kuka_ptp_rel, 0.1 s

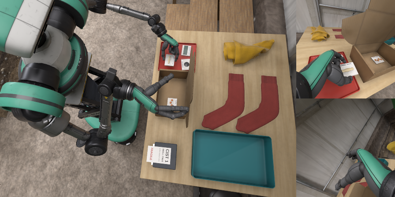R joints 34 19 -27 137 -22 -85 123, 518 -134 465, 90 44 -7, 44 -90 -1, 96, tips 15 -12 123, 21 106 124, 4 106 125, -13 107 122, -28 104 102. L joints 3 47 -12 103 79 -43 16, 474 202 78, -3 -69 -72, -100 4 0, 32, tips 15 -14 124, 15 -79 125, 6 -44 63, -10 -42 56, -22 -41 51. Torso joints 297. Base. Camera 501 -318 996, -13 28 -95, 99 12 -10

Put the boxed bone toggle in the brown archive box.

L: PTP_REL {A1 2.60, A2 -0.68, A3 -1.49, A4 2.00, A5 -3.62, A6 -1.63, A7 4.99}
L: GRIP(17.0)
